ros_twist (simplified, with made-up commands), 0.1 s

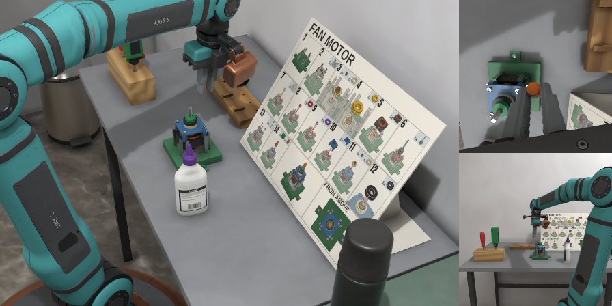R 466 105 148, -7 11 -99, 100 -4 -7, 14. Camera -248 -828 889, 50 60 -62, 77 -64 0

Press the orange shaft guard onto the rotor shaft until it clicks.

twist: {linear: {x: -0.060, y: -0.033, z: 0.057}, angular: {x: 0.68, y: -0.04, z: 0.07}}
gripper: {position: 0.000}
